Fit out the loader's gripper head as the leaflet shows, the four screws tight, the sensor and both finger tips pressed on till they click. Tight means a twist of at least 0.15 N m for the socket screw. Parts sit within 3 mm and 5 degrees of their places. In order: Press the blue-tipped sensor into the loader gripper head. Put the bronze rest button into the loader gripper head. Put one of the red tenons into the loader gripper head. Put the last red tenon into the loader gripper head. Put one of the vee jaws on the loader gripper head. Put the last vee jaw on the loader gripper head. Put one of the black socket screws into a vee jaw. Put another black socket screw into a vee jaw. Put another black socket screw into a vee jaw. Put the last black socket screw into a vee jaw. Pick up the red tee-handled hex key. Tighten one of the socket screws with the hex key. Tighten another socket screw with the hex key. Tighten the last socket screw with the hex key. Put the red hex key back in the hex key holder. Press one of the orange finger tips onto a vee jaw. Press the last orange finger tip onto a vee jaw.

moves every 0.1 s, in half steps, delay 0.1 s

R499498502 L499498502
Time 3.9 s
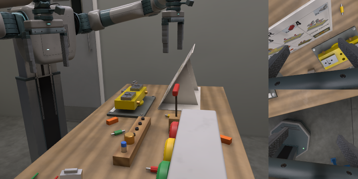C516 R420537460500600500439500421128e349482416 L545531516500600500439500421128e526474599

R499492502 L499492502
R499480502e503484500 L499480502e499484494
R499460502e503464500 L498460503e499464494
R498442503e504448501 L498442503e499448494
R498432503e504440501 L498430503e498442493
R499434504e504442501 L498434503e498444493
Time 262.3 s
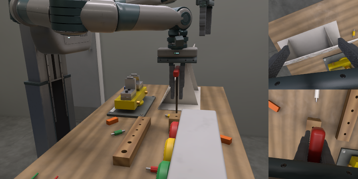C516 R535564441500600500404500527017e456491410 L583514520500600500453500411128e550458598

R497514500
R497516500
R497516500
hold
hold
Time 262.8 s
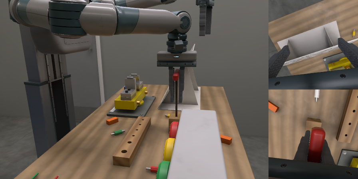C516 R535567441500600500404500527017e455493410 L583514520500600500453500411128e550458598

hold
hold
R499506502
R499516502
R499532502
R497544500
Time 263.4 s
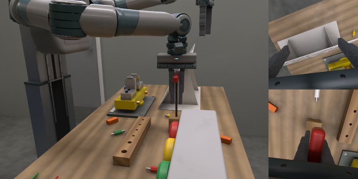C516 R535570441500600500404500527017e455494410 L583514520500600500453500411128e550458598

R497550500
R497548500
R497536500
R498526503
hold
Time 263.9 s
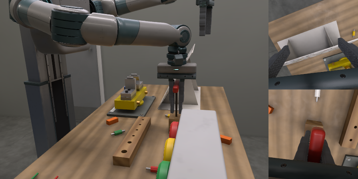C516 R535578441500600500404500527017e455498411 L583514520500600500453500411128e550458598

hold
R497500500
hold
hold
R497498500500500500525
hold
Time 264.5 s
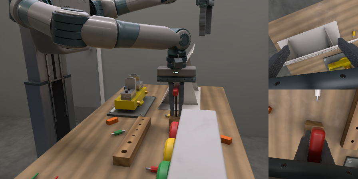C516 R535580441500600500404500527017e455499411 L583514520500600500453500411128e550458598

hold
hold
R499490502
R499478502
R499452502
R497418500
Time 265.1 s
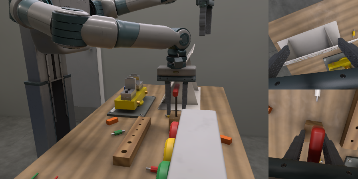C516 R535579441500600500404500527042e455499411 L583514520500600500453500411128e550458598

R497386500
R497364500
R501360498501510498500
R508372496504528498500
R525398486510550497500
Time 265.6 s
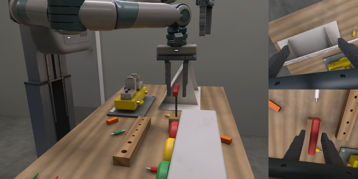C516 R535556441501600500404501529042e455486409 L583514520500600500453500411128e550458598

R550430473514570495500
R577462458514586491504
R598492446514598488500
R605518441512606484500
R602540441510612483500
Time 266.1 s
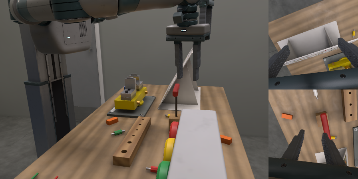C516 R546545435506600507426500568046e458483411 L583514520500600500453500411128e550458598

R592562444508614479500
R581582449504614478500
R568600453501614476500
R554616461498612476500
R540622467495606476500
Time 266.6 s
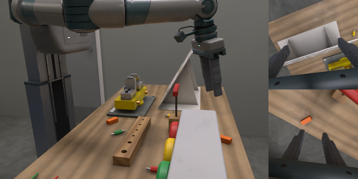C516 R564557425522598501494500600046e464490417 L583514520500600500453500411128e550458599

R528622476493596480500
R518612483492582484500
R508598489492568487500
R503578492493550490500
R498556496493536492500
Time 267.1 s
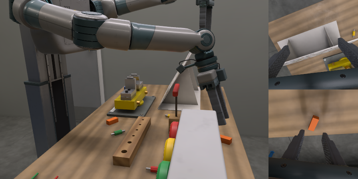C516 R570580419528594482554500584046e467503423 L583514520500600500453500411128e550458599

R497534498496522495500
hold
hold
hold
hold
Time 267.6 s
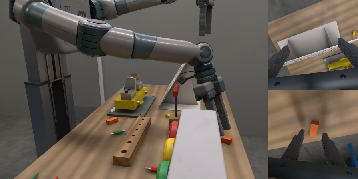C516 R570588418527593475568500574046e468507427 L583514520500600500453500411128e550458599

hold
R497504500
R497512500
R496522502
R496528502
R496526502
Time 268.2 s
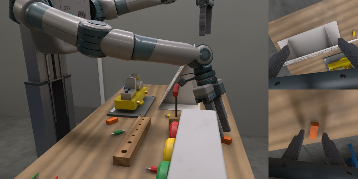C516 R570591419527593475567500574046e468509428 L583514520500600500453500411128e550458599

R496520502
R497510500
R497504500498500499460
R497500500498500499460
R497498500500500500462
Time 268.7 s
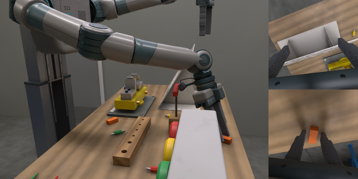C516 R570594419528593475567500574019e469510429 L583514520500600500453500411128e550458599

R497498500500500500500
R497496500
R497486500
R496470502500498500500
R494440505500496500500
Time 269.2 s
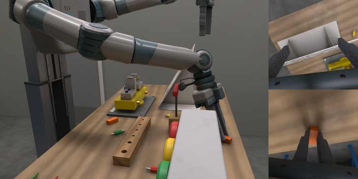C516 R570593419527593475567500574019e469510429 L583514520500600500453500411128e550458599

R492412514500494500500e494452475
R487390528500492500500e491440468
R480380543500490500500
R471382558502488501500
R465388574502486501500
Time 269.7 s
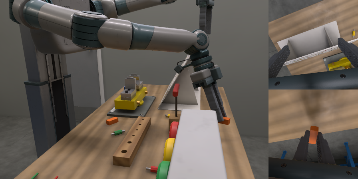C516 R569575423529592475564500577019e466501422 L583514520500600500453500411128e550458599

R457400588502486501500
R450410600502486501500
R442420614500486503500
R435428623500484503500
R426436632500484503500
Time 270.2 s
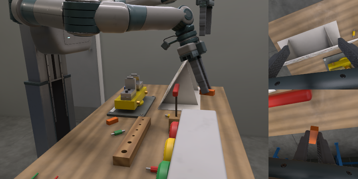C516 R559556444532592479555500583019e463490416 L583514520500600500453500411128e550458598

R419446637502484501500
R413454639502486501500e511476508
R407462640502486501500
R403470639500486503500
R399476637500486503500
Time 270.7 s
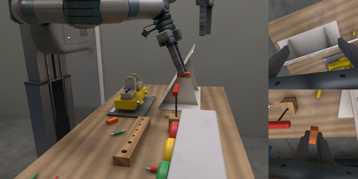C516 R545547468534592482547500588019e464486417 L583514520500600500453500411128e550458598

R397480637500486503500
R392484634500486500500
R387490633500486500500
R384494628502486501500e545506556
R385498623500486503500e550486563
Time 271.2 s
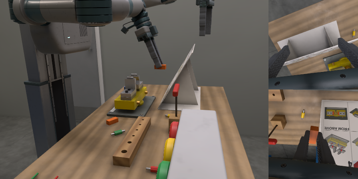C516 R525544494536592485539500592019e470486424 L583514520500600500453500411128e550458598

R385502616500486503500e553468570
R393510605500488503500e552472574
R403518589500488503500e544476571
R421526568e537476560
R440532550502492501500e526488545 Le502500491
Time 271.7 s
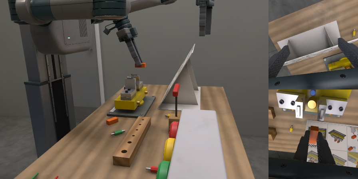C516 R504546514536592488531500595019e480482437 L583514521500600500453500411128e550459598

R460534530
R477528518502496501500
hold
R493508502
hold
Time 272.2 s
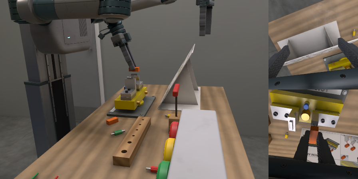C516 R498551520536593489528500596019e484481444 L583514520500600500453500411128e550458598

hold
hold
R497504500
R497510500
R496516499
R497516498
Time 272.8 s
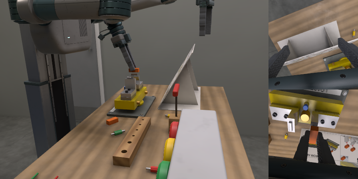C516 R498552520536593490528500596019e484482444 L583514521500600500453500411128e550458598

R497520498
R497522498
hold
R497508500
R497502500
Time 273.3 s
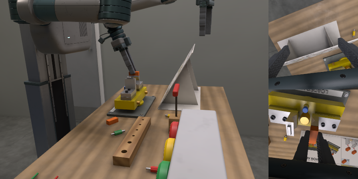C516 R498556520536593489528500596019e484486444 L583514521500600500453500411128e550458598

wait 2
R497508500
R497512500
R497518500
R497522500
R497522500
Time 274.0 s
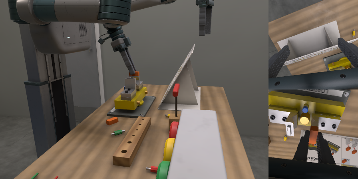C516 R498556520537592489528500596019e484486444 L583514521500600500453500411128e550458598

hold
hold
hold
R496512502
R496504502
R496498502
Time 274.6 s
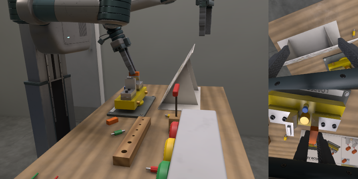C516 R498556520537592489528500596019e484486444 L583514520500600500453500411128e550458598

R496494502
hold
hold
hold
hold
hold
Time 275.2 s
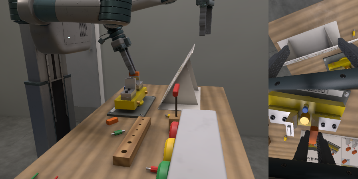C516 R498556520536593489528500596019e484486444 L583514520500600500453500411128e550458598

R496496502
R496500502500498500513
hold
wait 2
R497498498
R497488498
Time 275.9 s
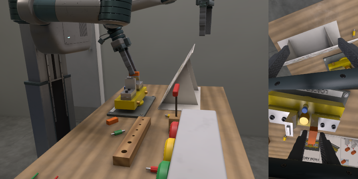C516 R498557520536593489527500596032e484486444 L583514521500600500454500411128e550458598

R495474496e497478490
R489464484500492503500e486468469
R482460467502482507500e467460438
R467470430503470512500e433466392
R454484398504460515500e399476354
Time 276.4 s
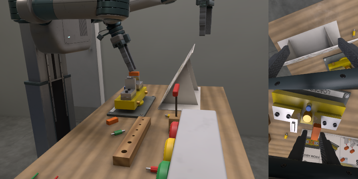C516 R497552517535593492522500598032e483482441 L583514521500600500453500411128e550458598

R443498369501452518500e365484331
R435512356502446521514e337490327
R433526357499444522500e326498342 Le500500493
R433538362499442522500e328504366
R439554374496442522500e347516397
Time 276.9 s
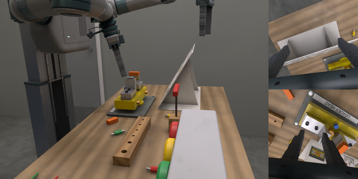C516 R486553492523597502489501599046e458478411 L583514520500600500453500411128e550458598

R447566385494442521500e369520424
R452584401493444520500e402530451
R458598416491446518500e431536468
R467606435490452517500
R476610452491456516500
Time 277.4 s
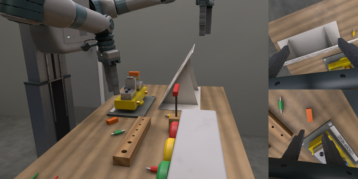C516 R476568471508600504452500588046e433482395 L583514520500600500453500411128e550458598

R484598468492464511500
R489584482494472508500
R493562492495480504500
R495542496496488502500
R497522500
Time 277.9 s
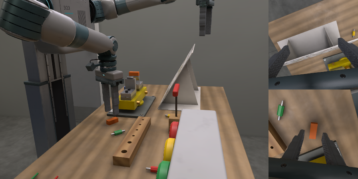C516 R474586465501600501435500576046e432492396 L583514520500600500453500411128e550458598

R497510500
hold
hold
hold
R499506502
R499516502e508502503
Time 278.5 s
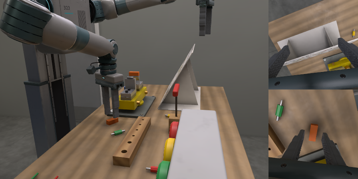C516 R474588465501600500433500575046e432494396 L583514520500600500453500411128e550458598

R499528502e506514505
R499534502e508516506
R499532502e505520506
R499524502e504516505
R497514500499500502500
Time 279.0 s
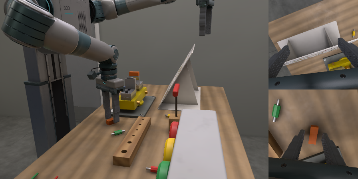C516 R474593465501600500433500575046e433496397 L583514520500600500453500411128e550458598

R497506500500500500460
R499500502500500500460
R499500502500500500460
R499498502500500500490
R499496502500500500491
R497486500500502500491
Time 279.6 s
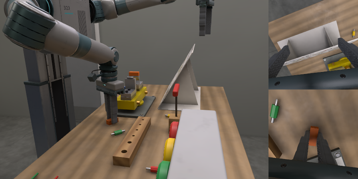C516 R474595466500600500433500575019e433497397 L583514520500600500453500411128e550458598

R499472502500506500500
R500444503500516500500
R502416507500528500500
R507388518500540500500e513442500
R511370528499550502500e526432505
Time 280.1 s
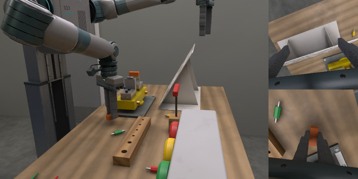C516 R474588466500600500439500579019e433494396 L583514520500600500453500411128e550458598

R518370543499556502500e545432516
R525378556500558500500e560432527
R531394571502560501500
R540410583500562500500
R547426598502562501500
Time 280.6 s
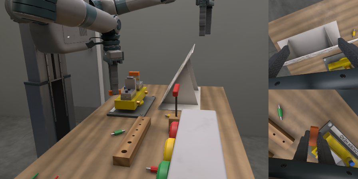C516 R478564474500600500471500596019e441481399 L583514520500600500453500411128e550458598

R552442607500562500500
R553460610500558500500
R549474604500552500500e596486585
R541484591500542500500
R532492574501532498500
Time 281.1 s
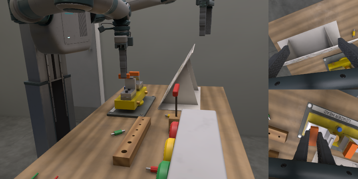C516 R489553495500600500515500599019e465475417 L583514520500600500453500411128e550458598

R523494552501522498500
R516498535501516498500
R508498519
hold
hold
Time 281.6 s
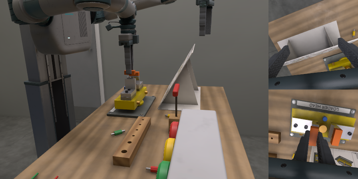C516 R494552504500600500528500596019e470475424 L583514520500600500453500411128e550458598

hold
hold
R497504500
R497510500
R497516500
R497516500
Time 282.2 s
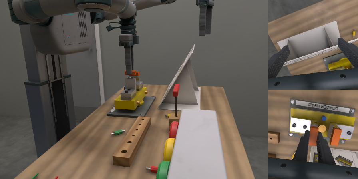C516 R494553504500600500528500596019e471475424 L583514520500600500453500411128e550458598

R496520499
R496522499
R496518499
hold
hold
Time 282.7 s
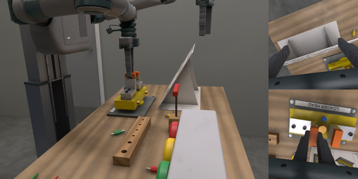C516 R494556504500600500528500596019e471477424 L583514521500600500453500411128e550458598

hold
R497502500
R497492500
R497484500
R497478500
R496478499
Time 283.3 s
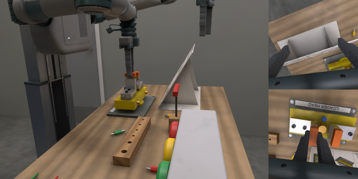C516 R494555504500600500528500596019e471477424 L583515520500600500453500411128e550458598

R496486499
hold
hold
hold
hold
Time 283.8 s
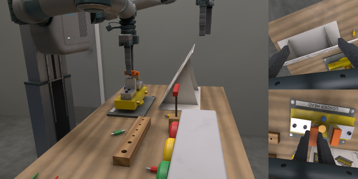C516 R494553504500600500528500596019e470475424 L583514520500600500453500411128e550458598

R497502500500502497500
R497506500
R497510500
R498514499
R498518499
R498522499
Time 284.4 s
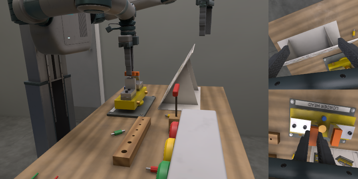C516 R494555504501600500529500596019e471477424 L583514520500600500453500411128e550458598

R497518500
hold
hold
hold
hold
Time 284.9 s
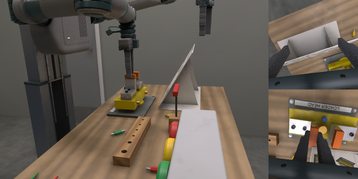C516 R494557504501600500529500596019e471479424 L583514520500600500453500411128e550458598

R497506500
R497512500
R497518500
R497522500
hold
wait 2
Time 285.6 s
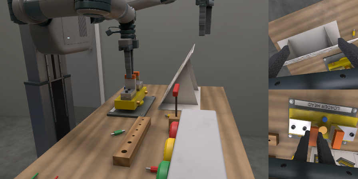C516 R494558504501600500529500596019e471479424 L582514520500600500453500411128e550458598

R497512500
R497502500
R497498500
R497494500
hold
hold
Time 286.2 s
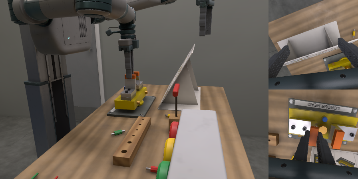C516 R494558504501600500529500596019e471479424 L583514520500600500453500411128e550458598

hold
hold
R497496500
R497498500500500500513
R497500500
hold
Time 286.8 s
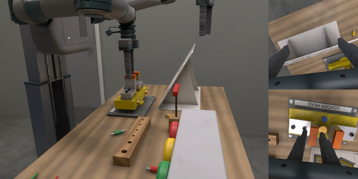C516 R494557504501600500529500596032e471479424 L583514520500600500453500411128e550458598

hold
R497498500
R497486500e498486496
R497470500
R497440498
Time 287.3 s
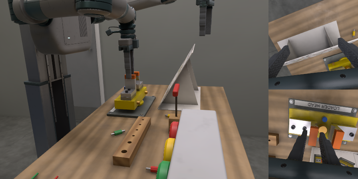C516 R494556504501600500529500596032e471477424 L583514520500600500453500411128e550458598

R493414492
R486392479
R478382463
R465390441
R456406422
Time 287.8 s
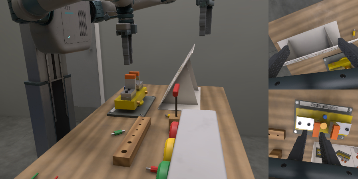C516 R492539501502600500529500596032e468467421 L583514521500600500453500411128e550458598

R449432409e405462423
R447456405e401478425
R451476413e408492433
R458486426
R468494446
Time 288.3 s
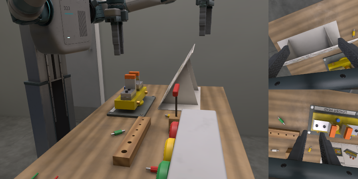C516 R483528484502600500529499596032e450459408 L583514520500600500453500411128e550458598

R478496463
hold
hold
hold
hold
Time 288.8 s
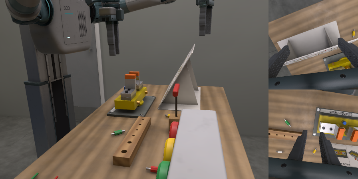C516 R480528478501600500529500596032e442460402 L583514520500600500453500411128e550458598

hold
hold
hold
hold
hold
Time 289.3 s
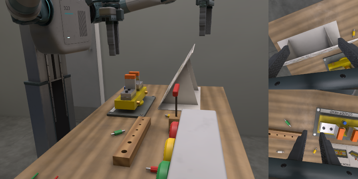C516 R480528478501600500529500596032e442460402 L583514520500600500453500411128e550458598

hold
